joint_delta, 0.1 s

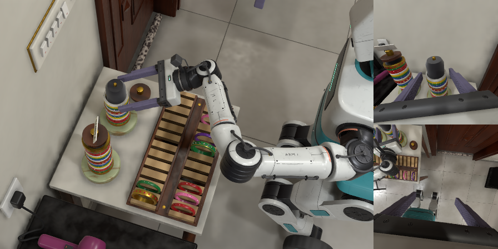R joints 150 12 -116 59 145 -113 45, 408 -109 397, 0 0 -100, 0 -100 0, 128. L joints 104 30 -109 94 33 -80 -79, 699 223 161, 85 36 -38, 40 -92 2, 87. Torso joints 216. Base. Camera 337 941 1531, 10 -45 -89, -94 -33 6

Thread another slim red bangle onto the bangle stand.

R500500500499500500500500 L521506531525598457520500 B500500500
